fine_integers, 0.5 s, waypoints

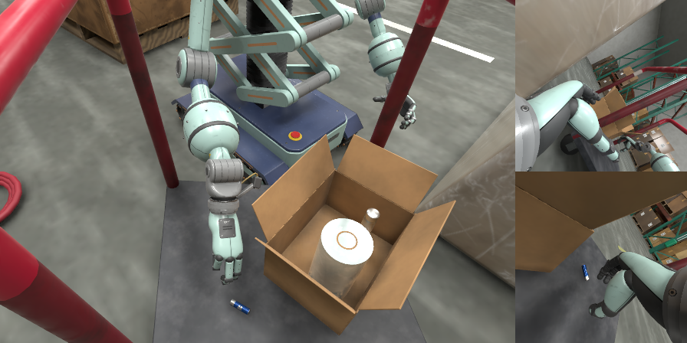R 497 -580 260, -8 -22 -97, 89 -45 3, 52, tips 15 13 124, 24 81 125, 6 80 125, -10 40 66. L 466 106 338, -11 -98 17, -99 11 3, 96, tips 15 12 123, 21 -106 124, 4 -106 125, -13 -107 122. Camera 777 -740 935, -49 45 -75, 66 75 1
49739,-58039,25994,25386,15588,-2842,5230,1486,1306,12432,2418,8056,12542,615,8015,12536,-1032,3983,6561,46593,10615,33768,10229,-11021,11743,9600,1505,1196,12310,2112,-10563,12425,396,-10616,12530,-1256,-10692,12153

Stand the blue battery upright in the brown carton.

50312,-57734,23419,25118,16883,-3440,5223,1540,1304,12431,2417,8072,12543,610,7975,12519,-1033,3975,6560,46589,10612,33767,10220,-11026,11752,9600,1504,1196,12310,2112,-10563,12425,396,-10616,12531,-1257,-10692,12153
